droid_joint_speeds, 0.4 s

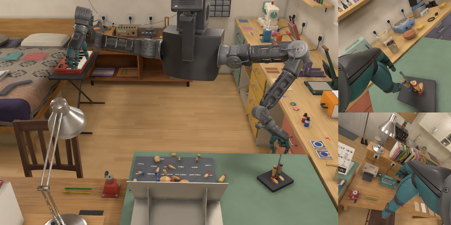R joints 107 79 -67 103 -93 94 -156, 479 -434 610, 0 0 -100, 100 0 0, 96, tips 15 -12 123, 21 106 124, 4 106 125, -13 107 122. L joints -20 109 -23 127 39 -75 149, 342 544 188, 10 11 -99, -9 -99 -12, 24, tips 15 -20 124, 15 -74 126, 6 -44 74, -10 -40 66. Torso joints 763. Base. Camera 1705 373 1186, -82 -25 -52, -29 96 0

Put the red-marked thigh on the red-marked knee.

[0.00, 0.00, 0.00, 0.00, 0.00, 0.00, 0.00, 0.00, 0.000, 0.000, 0.000, 0.000, 0.000, 0.000, 0.000, 0.000, 0.000, 0.000, 0.000, 0.000, 0.00, 0.00, -0.01, 0.00, 0.00, 0.00, 0.00, 0.75, 0.000, 0.000, 0.000, 0.000, 0.000, 0.000, 0.000, 0.000, 0.000, 0.000, 0.000, 0.000, 0.000, -0.152, -0.040, -0.225]
